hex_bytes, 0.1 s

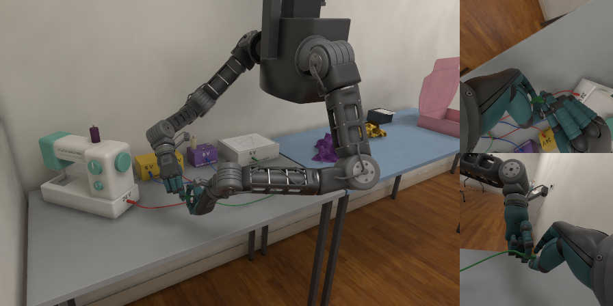R -146 518 844, 29 94 -17, 12 -21 -97, 9, tips 15 30 125, 16 63 125, 7 44 69, -10 40 63. L -133 529 858, -64 14 76, 1 -98 18, 3, tips 18 -34 106, 18 -58 108, 7 -45 63, -10 -43 56. Base. Camera 1443, 0 40 92, 100 -1 0

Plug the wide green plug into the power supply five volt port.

7DF80C74C7FA7FB81BE1E8008008008008008008007F4801800800800800800800800800800FFF800800800800800800800800800800800800800800800
